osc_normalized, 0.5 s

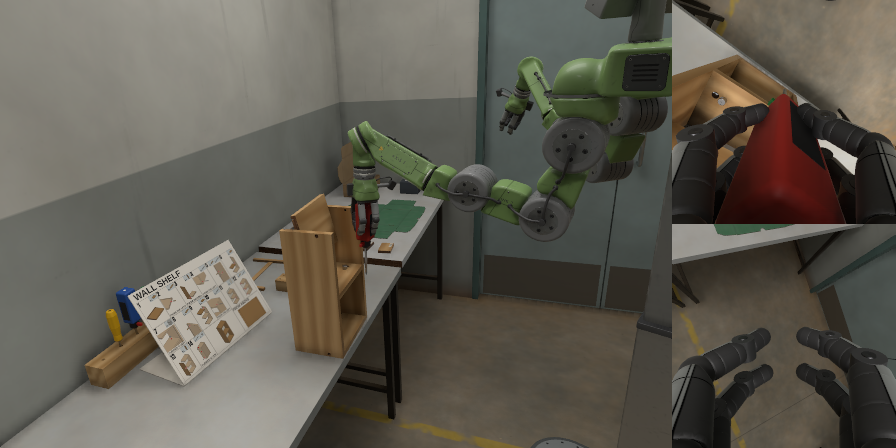R 578 -545 523, 41 -29 -87, 2 -95 33, 21, tips 19 -19 147, 18 19 147, -18 19 147, -18 -18 147. L 580 310 384, 3 5 -100, -84 54 0, 22, tips 20 17 144, 18 -20 145, -18 -16 144, -18 15 144. Base. Camera -243 1197 862, 68 -64 -35, -71 -70 -8

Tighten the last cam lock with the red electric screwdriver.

[0.000, 0.000, 0.000, 0.000, 0.000, 0.000, 0.66, 0.000, 0.000, 0.000, 0.000, 0.000, 0.000, 0.000, 0.000, 0.000, 0.000, 0.000, 0.000, 0.031, -0.070, -0.005, -0.007, 0.019, -0.542, 0.89, 0.000, 0.000, 0.000, 0.000, 0.000, 0.000, 0.000, 0.000, 0.000, 0.000, 0.000, 0.000, 0.000, 0.000, 0.000]
